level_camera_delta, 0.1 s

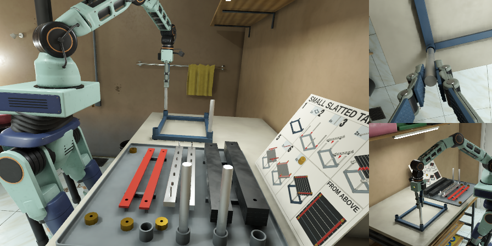R -94 152 1296, 0 100 0, -2 0 -100, 18. Base. Camera 362, 1 28 96, 100 -5 0

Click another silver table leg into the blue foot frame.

R500517499500500500491 B500500500
